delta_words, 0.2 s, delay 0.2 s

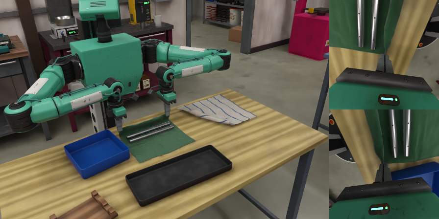R -238 689 1103, 0 100 0, 50 0 -86, 2. L -16 690 1232, 0 100 0, -49 1 87, 2. Base. Camera 736, -2 48 88, 100 4 0

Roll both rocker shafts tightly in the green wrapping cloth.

R right 34 up 7 near 59 tipaway 0 open 1 L right 35 up 7 near 61 tipaway 0 open 1 B500500500
